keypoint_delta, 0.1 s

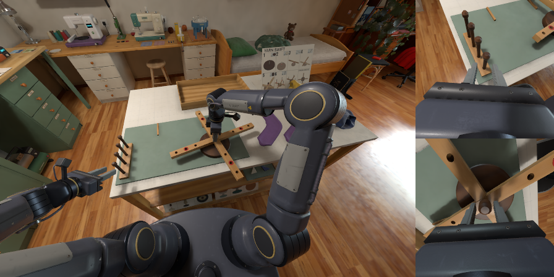R 38 546 451, 0 100 1, -6 1 -100, 40. L -403 521 245, 19 66 73, 97 0 -25, 34. Base. Camera 633, 0 78 62, 100 0 0

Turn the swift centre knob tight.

R500500500472500495526500504 L500500500 B500500500
